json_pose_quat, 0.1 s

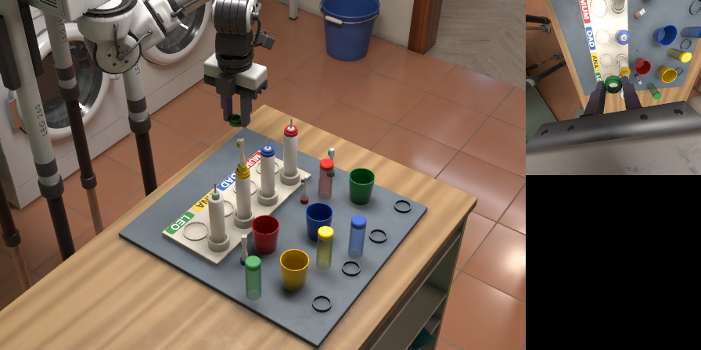R 612 -40 274, 0 0 -100, 99 12 0, 29. Base. Camera 1347 -955 1151, -45 61 -66, 81 59 -1
{"arm": {"position": [0.612, -0.040, 0.274], "rotation": [0.001, -0.665, -0.747, 0.001], "gripper": 0.029}, "base": [0.000, 0.000, 0.000]}

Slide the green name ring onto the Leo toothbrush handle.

{"arm": {"position": [0.625, -0.090, 0.294], "rotation": [0.001, -0.658, -0.753, 0.001], "gripper": 0.024}}
